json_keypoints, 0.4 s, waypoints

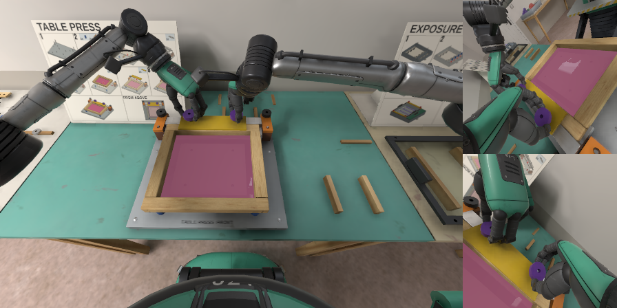R 527 -14 101, -2 1 -100, 99 14 -1, 31, tips 13 25 124, 24 70 125, 7 71 125, -10 43 56, -22 42 51. L 530 125 100, 1 0 -100, 35 94 1, 30, tips 18 -24 124, 24 -70 125, 6 -69 125, -10 -43 56, -22 -42 51. Base. Head 0 46. Camera 142 0 442, 58 0 -82, 0 -100 0
{"right": {"points": [528.6, -15.3, 221.2, 501.5, -17.8, 101.5, 552.0, -10.4, 100.8], "thumb": [13.1, 24.7, 123.9], "index": [23.9, 70.3, 125.1], "middle": [6.6, 71.1, 125.2], "ring": [-10.1, 42.5, 55.9], "little": [-22.0, 42.1, 51.0]}, "left": {"points": [529.0, 124.7, 220.1, 539.0, 148.7, 100.3, 521.3, 101.5, 100.0], "thumb": [17.7, -24.1, 124.0], "index": [24.1, -69.8, 125.5], "middle": [6.5, -69.3, 124.7], "ring": [-10.0, -42.7, 56.0], "little": [-21.9, -42.1, 50.9]}, "base": [0.0, 0.0, 0.000], "head": [0.001, 0.808]}

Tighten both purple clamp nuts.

{"right": {"points": [530.3, -13.8, 221.2, 511.8, -9.3, 101.4, 545.6, -18.8, 101.0], "thumb": [18.5, 45.6, 117.8], "index": [22.5, 61.9, 123.3], "middle": [6.1, 61.1, 121.9], "ring": [-10.2, 42.6, 55.7], "little": [-21.3, 41.3, 51.1]}, "left": {"points": [530.8, 125.5, 220.3, 543.9, 138.9, 100.4, 518.9, 113.2, 100.2], "thumb": [14.4, -44.4, 118.0], "index": [22.9, -58.7, 122.4], "middle": [5.6, -60.7, 121.8], "ring": [-10.1, -43.0, 55.8], "little": [-21.6, -42.1, 51.1]}, "base": [0.1, 0.3, 0.000]}
